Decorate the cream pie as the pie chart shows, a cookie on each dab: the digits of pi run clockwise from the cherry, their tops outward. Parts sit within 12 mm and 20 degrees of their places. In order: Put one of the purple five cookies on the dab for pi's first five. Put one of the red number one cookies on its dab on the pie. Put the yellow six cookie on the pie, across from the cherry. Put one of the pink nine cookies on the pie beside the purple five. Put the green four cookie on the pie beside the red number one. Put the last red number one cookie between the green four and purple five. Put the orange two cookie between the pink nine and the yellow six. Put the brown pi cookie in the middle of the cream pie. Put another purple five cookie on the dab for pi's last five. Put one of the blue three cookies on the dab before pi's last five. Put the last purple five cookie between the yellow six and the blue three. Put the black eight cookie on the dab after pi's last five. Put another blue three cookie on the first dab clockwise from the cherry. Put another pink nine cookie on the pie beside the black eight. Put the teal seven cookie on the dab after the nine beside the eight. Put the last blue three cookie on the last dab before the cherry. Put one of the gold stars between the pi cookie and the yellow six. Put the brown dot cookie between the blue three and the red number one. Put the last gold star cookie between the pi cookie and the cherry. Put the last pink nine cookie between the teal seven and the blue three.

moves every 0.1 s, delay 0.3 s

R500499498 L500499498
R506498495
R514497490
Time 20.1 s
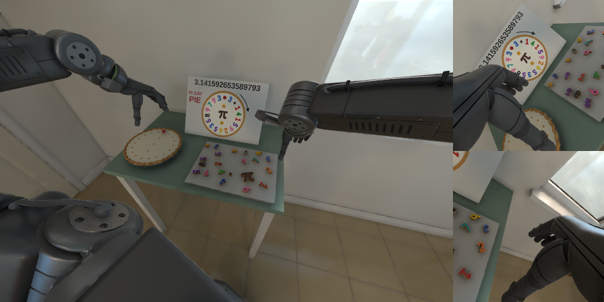C543 R549577338500600500556500583080t513490603i518589604m503590605r489590602l476588586e583512262 L449560355500600500444500417081t513510603i518411604m503410605r489410602l476412586e395517273

R524495484
R530494479
R535493476e527493474
R538493474e528494470
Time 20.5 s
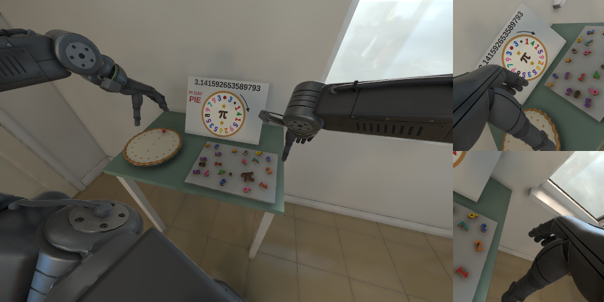C543 R553576336500600500556500583080t513490603i518589604m503590605r489590602l476588586e587511259 L449560354500600500444500417081t513510603i518411604m503410605r489410602l476412586e396517272

R541492473e529495467
R544492471e531497463
R547492469e531499460
R549492467e531502456
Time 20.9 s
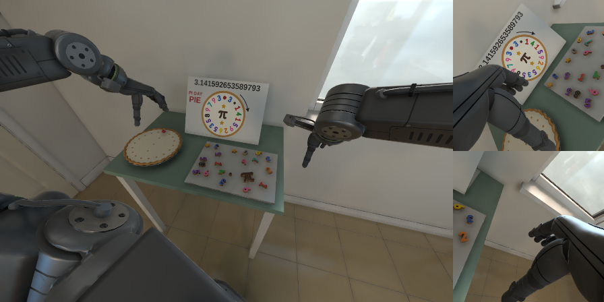C543 R565574328500600500556500583080t513490603i518589604m503590605r489590602l476588586e597509249 L448560354500600500444500417081t513510603i518411604m503410605r489410602l476412586e395517272

R550491467e529504454
R551490466e527507452
R551490466e525509451
R552491466e523512450
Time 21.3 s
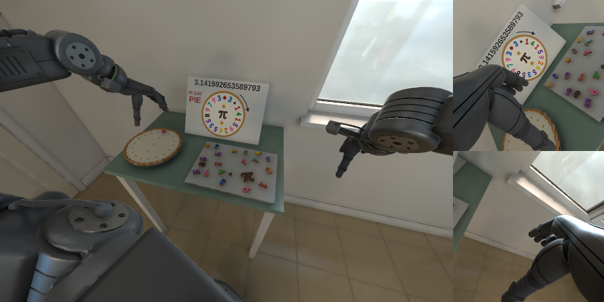C543 R580572319500600500556500583080t513490603i518589604m503590605r489590602l476588586e605509238 L448560355500600500444500417081t513510603i518411604m503410605r489410602l476412586e395517273

R551491466e519513451
R551491466
R549491467
R548491468
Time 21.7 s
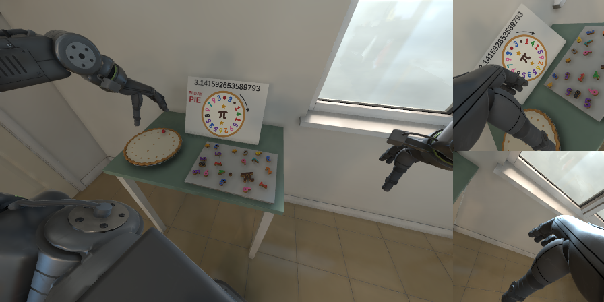C543 R598569308500600500556500583080t513490603i518589604m503590605r489590602l476588586e614512221 L448560355500600500444500417081t513510603i518411604m503410605r489410602l476412586e395517273

R546492469
R544493471e505516466
R541493473
R537493475
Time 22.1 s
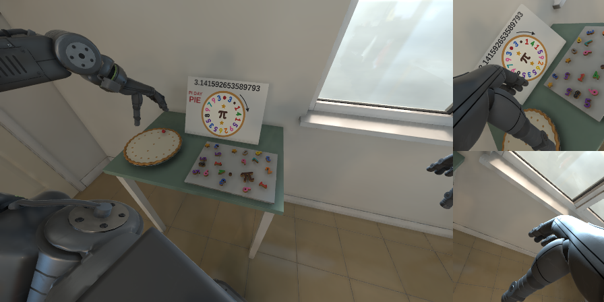C543 R615565297500600500556500583080t513490603i518589604m503590605r489590602l476588586e619518205 L448560355500600500444500417081t513510603i518411604m503410605r489410602l476412586e395517273

R534493477
R530494480
R522496485
hold
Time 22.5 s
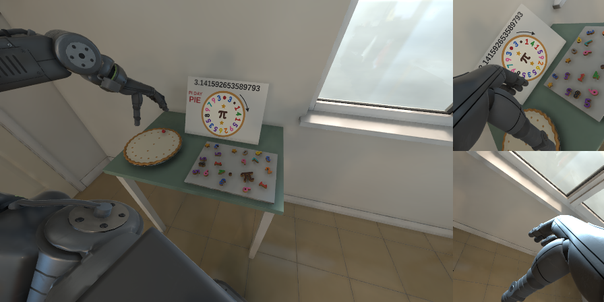C543 R630563287500600500556500583080t513490603i518589604m503590605r489590602l476588586e621525192 L448560355500600500444500417081t513510603i518411604m503410605r489410602l476412586e395517273

hold
hold
hold
hold
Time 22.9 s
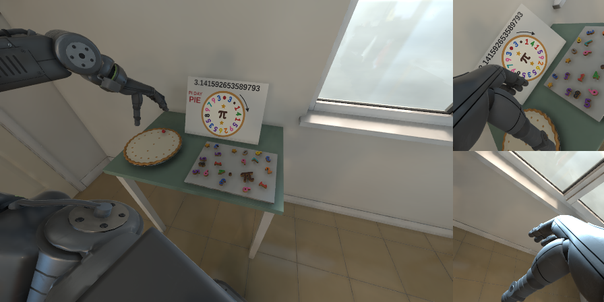C543 R636562283500600500556500583080t513490603i518589604m503590605r489590602l476588586e621527189 L448560355500600500444500417081t513510603i518411604m503410605r489410602l476412586e395517273

hold
R499499498
hold
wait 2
R500498499 L500499499
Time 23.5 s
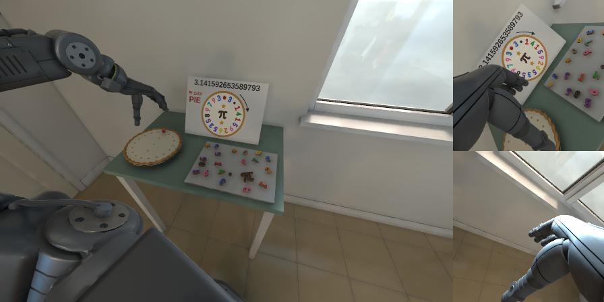C543 R636562283500600500556500583080t513490603i518589604m503590605r489590602l476588586e622527189 L448560355500600500444500417081t513510603i518411604m503410605r489410602l476412586e395517273

R500493499e499491500 L500494499e500494501
R500486499e499484500 L500486499e500486501
R499480499e500478500 L499480499e500480500
R499480499e500480500 L499481499e500480500
R499487499e500487500 L499487499e500487500
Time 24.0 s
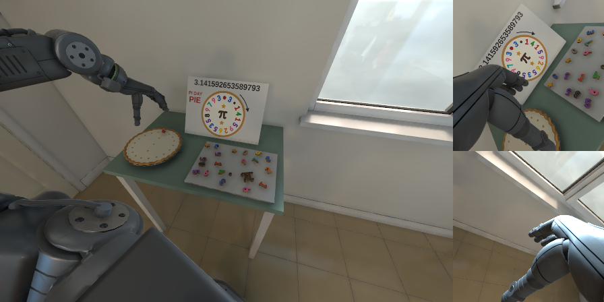C543 R636562283500600500556500583080t513490603i518589604m503590605r489590602l476588586e621526189 L448560355500600500444500417081t513510603i518411604m503410605r489410602l476412586e395516273

L500494499
hold
R500499499
hold
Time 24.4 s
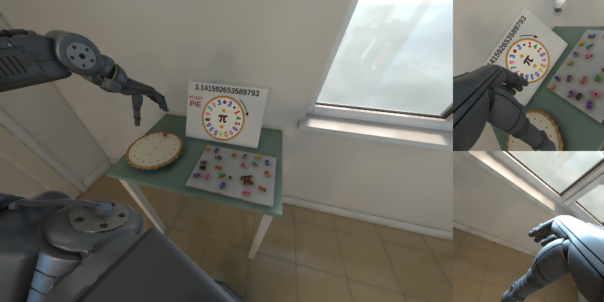C543 R636562283500600500556500583080t513490603i518589604m503590605r489590602l476588586e621527189 L448560355500600500444500417081t513510603i518411604m503410605r489410602l476412586e395517273

hold
hold
L500501499
L502505498498499497500e497506503
L505511496496498494500e494515506
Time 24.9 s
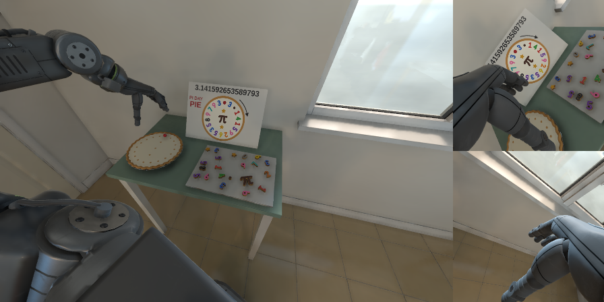C543 R636562283500600500556500583080t513490603i518589604m503590605r489590602l476588586e621527189 L448560355500600500444500417081t513510603i518411604m503410605r489410602l476412586e395517273

L511519494493496491500e490525510
L518526492489496488500e489534516
L529531490486496486500e489543523
L541533487484497485500e492548530
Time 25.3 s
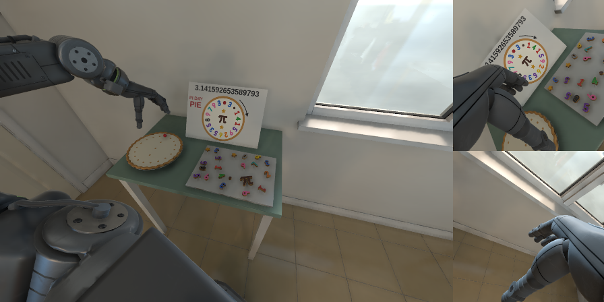C543 R636562283500600500556500583080t513490603i518589604m503590605r489590602l476588586e621527189 L450564354506600496445499416081t513510603i518411604m503410605r489410602l476412586e393521275

L553532484483498486500e498552539
L564528480482500488500e506551548
L572522476483502491500e515545555
L577514471485504495500e525533561
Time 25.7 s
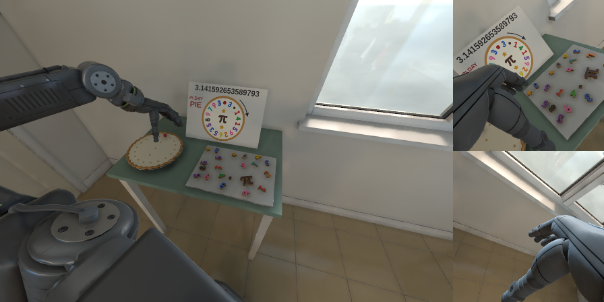C543 R636562283500600500556500583080t513490603i518589604m503590605r489590602l476588586e621527189 L461573350521596481448494414081t513510603i518411604m503410605r489410602l476412586e391533281

L577508467488504501500e533520563
L572502464493504506500e541507562
Re500499500 L563499463498502510500e546490558
L551497466503500512500e549475549
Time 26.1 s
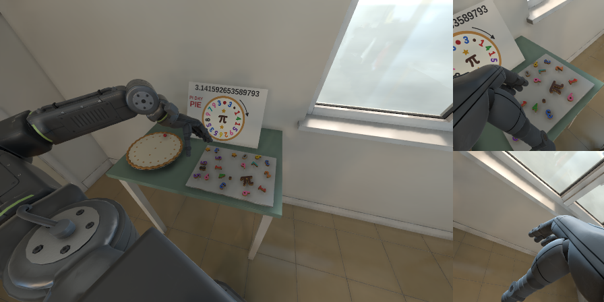C543 R636562283500600500556500583080t513490603i518589604m503590605r489590602l476588586e621527189 L486580341529588462445483418081t513510603i518411604m503410605r489410602l476412586e395548298

L539495471509497515500e547458540
L527494479514493516500e546447529
L516494488517490514500e540446517
L507492496519489512500e534445506
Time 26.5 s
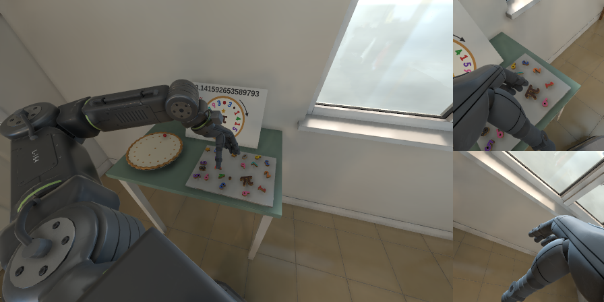C543 R636562283500600500556500583080t513490603i518589604m503590605r489590602l476588586e621527188 L509581328516590460447474419081t513510603i518411604m503410605r489410602l476412586e413544322

L500491501519488509500e528448498
L495490505518489507500e522454492
L493490507516490505500e517462490
L494491506513492504500e513471491
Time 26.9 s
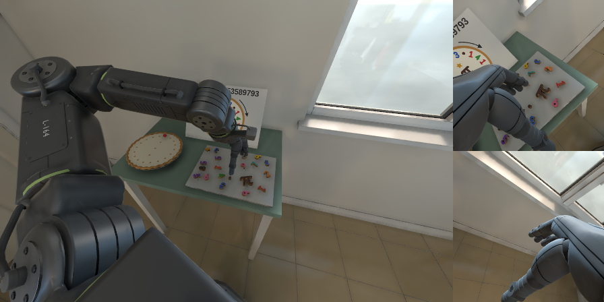C543 R636562283500600500556500583080t513490603i518589604m503590605r489590602l476588586e621527188 L512579326505598479459483410081t513510603i518411604m503410605r489410602l476412586e423530326

L495494505509494502500e509481493
hold
hold
hold
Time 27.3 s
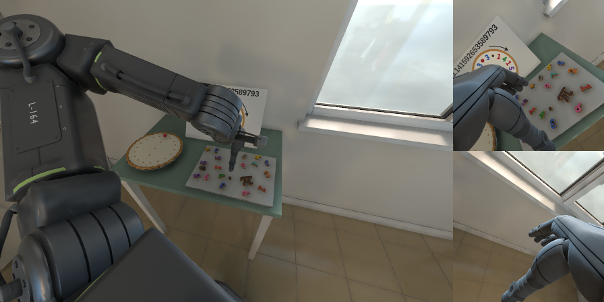C543 R636562283500600500556500583080t513490603i518589604m503590605r489590602l476588586e621527188 L510576329501600497471498404081t513510603i518411604m503410605r489410602l476412586e430516324

hold
L499499499
hold
B504503507
B512508522
B522515539
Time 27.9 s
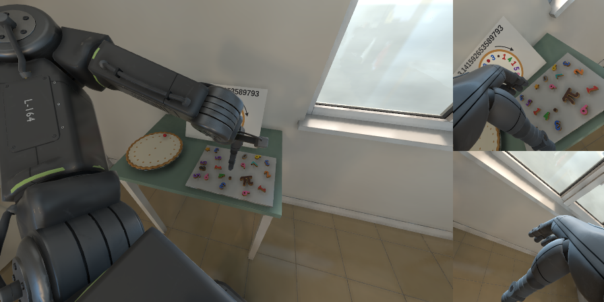C543 R636562283500600500556500583080t513490603i518589604m503590605r489590602l476588586e621527188 L510576330500600500472500404081t513510603i518411604m503410605r489410602l476412586e430513323

B530520553
B534524562
B536526565
B534525563
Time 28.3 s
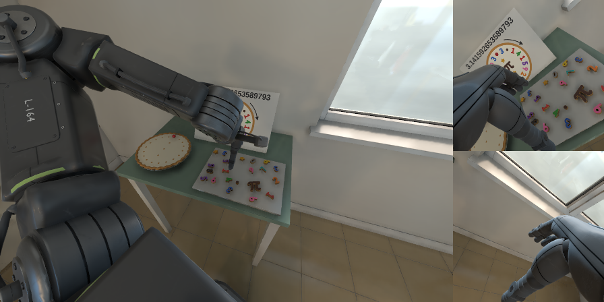C543 R636562284500600500556500583080t513490603i518589604m503590605r489590602l476588586e621527190 L510575331500600500472500404081t513510603i518411604m503410605r489410602l476412586e430514324

B529521555
B522515541
B514509524
hold
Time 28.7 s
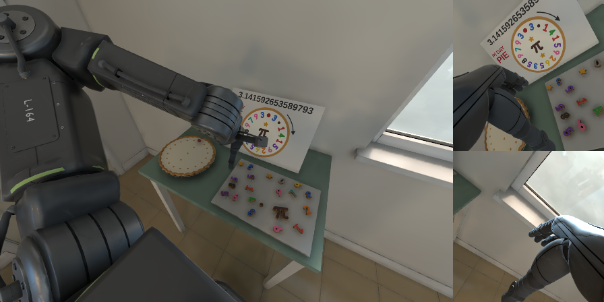C543 R636562283500600499556501583080t513490603i518589604m503590605r489590602l476588586e620527183 L510576330500600499472500404081t513510603i518411604m503410605r489410602l476412586e432513321

hold
hold
hold
hold
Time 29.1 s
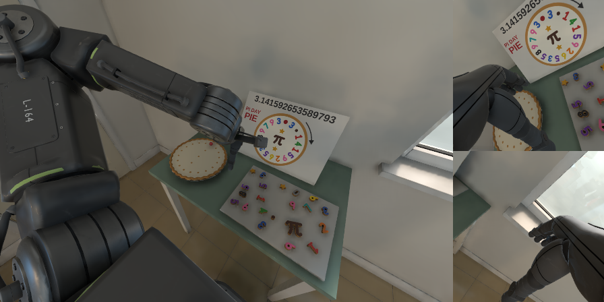C543 R636562282500600499556500583080t513490603i518589604m503590605r489590602l476588586e621527187 L510576329500600500472500404081t513510603i518411604m503410605r489410602l476412586e430513321

hold
hold
hold
hold
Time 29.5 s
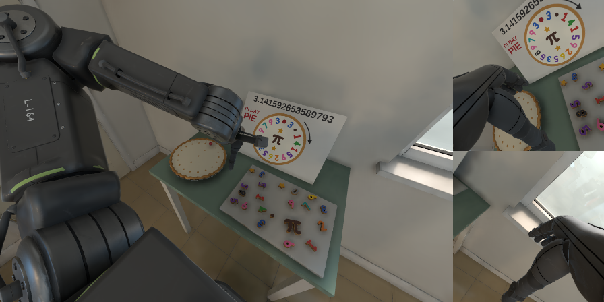C543 R636562283500600500556500583080t513490603i518589604m503590605r489590602l476588586e621527188 L510576330500600500472500404081t513510603i518411604m503410605r489410602l476412586e431513322

hold
hold
hold
hold
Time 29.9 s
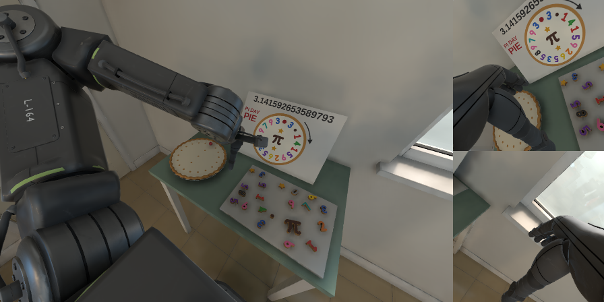C543 R636562283500600500556500583080t513490603i518589604m503590605r489590602l476588586e621527189 L510576330500600500472500404081t513510603i518411604m503410605r489410602l476412586e430513323

Li501500500r500513501l500504502
Li502500500m501500500r500537494l502524506
Lm502500500r502553471l505549493
Lr502542456l506550470
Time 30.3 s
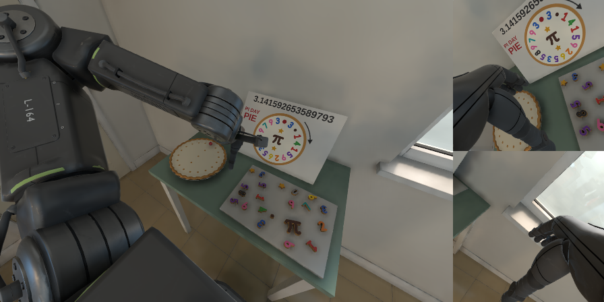C543 R636562283500600500556500583080t513490603i518589604m503590605r489590602l476588586e621527188 L510576330500600500472500404081t513510603i518411604m503410605r489410602l476412586e430513323

Ll504531460
Ll501508473
Ll500500489
Lt500499500i500504501m500502500r500500496l500499495
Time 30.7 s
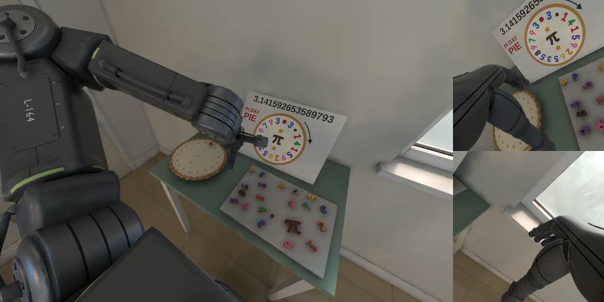C543 R636562283500600500556500583080t513490603i518589604m503590605r489590602l476588586e621527188 L510576330500600500472500404081t513510603i520411604m505410605r491466569l482466571e430513323

L502506503t500493501i500510501m500507500
L506515508t500489501i500514501m500512500
L509526511t500485501i500512500m500512500
L509535511t500487500i500511500m500512500
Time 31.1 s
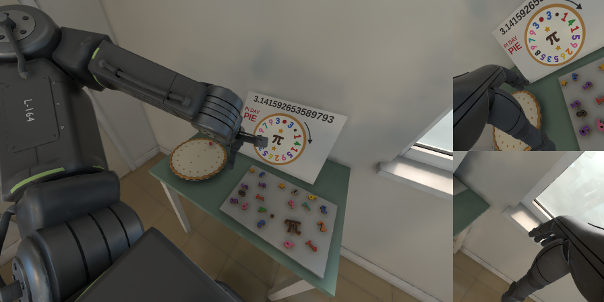C543 R636562283500600500556500583080t513490603i518589604m503590605r489590602l476588586e621527188 L510576330500600500472500404081t513510603i520413605m505411605r491467557l482467551e430513323

L507541508t500488500i500511500m500512500e521512516
L504544505t500488500i500511500m500512500e520515516
L501544501t500494500i500505500m500507500e520516515
L498544499501501500500t500496500i500504500m500505500e519519514
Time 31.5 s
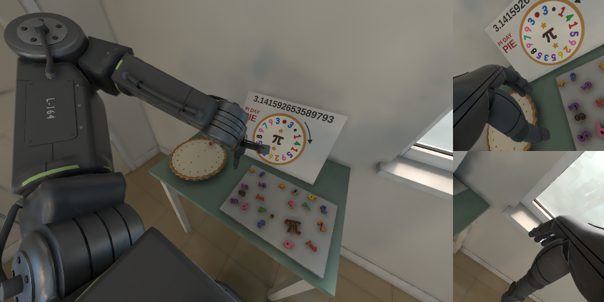C543 R636562283500600500556500583080t513490603i518589604m503590605r489590602l476588586e621527188 L513587334500600500472500404050t513493604i520431606m505428605r491467556l482467550e437517328

L497544496t500501500i500501500m500501500e518521514
L496545494t500496499i500503499m500502499r500500499e516524515
L494545492t499500500i500501500m500501500e517525514
L493544492t500498500i500501500e515527513
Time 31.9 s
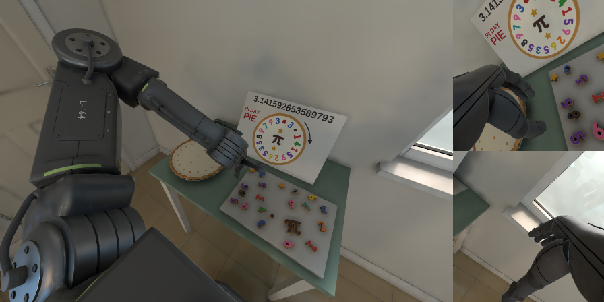C543 R636562283500600500556500583080t513490603i518589604m503590605r489590602l476588586e621527188 L514601335500600500472500404037t513486605i520437606m505436605r491467556l482467550e442521331

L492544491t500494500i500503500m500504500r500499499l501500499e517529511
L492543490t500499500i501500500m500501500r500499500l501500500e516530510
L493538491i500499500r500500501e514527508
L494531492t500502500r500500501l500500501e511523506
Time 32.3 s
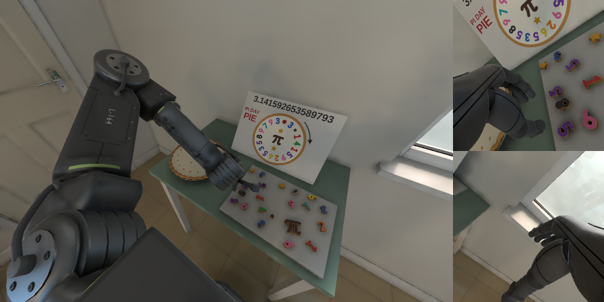C543 R636562283500600500556500583080t513490603i518589604m503590605r489590602l476588586e621527188 L512616332500600500472500404034t513485604i520439605m505437605r491467555l482467550e448529336

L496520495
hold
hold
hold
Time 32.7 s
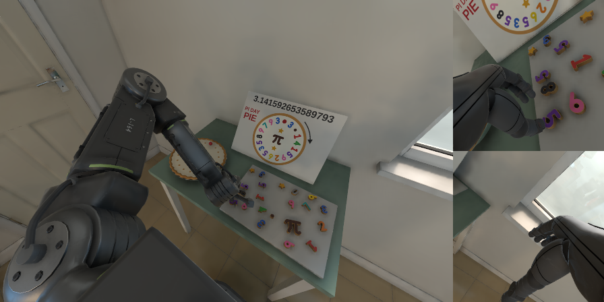C543 R636562283500600500556500583080t513490603i518589604m503590605r489590602l476588586e621527188 L510630329500600500471500404032t513483604i520439605m505438605r492466556l482467550e453540340

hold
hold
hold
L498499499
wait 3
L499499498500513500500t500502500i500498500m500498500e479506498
